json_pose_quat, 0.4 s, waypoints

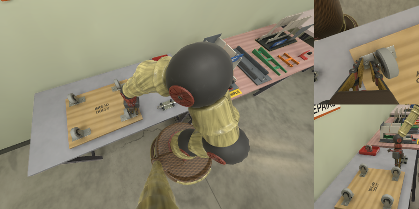R 355 253 59, 0 9 -100, 19 98 8, 20. Camera 32 176 796, 41 -13 -91, -29 -96 0
{"arm": {"position": [0.355, 0.253, 0.059], "rotation": [0.005, -0.095, -0.995, -0.043], "gripper": 0.020}}

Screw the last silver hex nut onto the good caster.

{"arm": {"position": [0.354, 0.253, 0.049], "rotation": [0.007, -0.106, -0.993, -0.043]}}
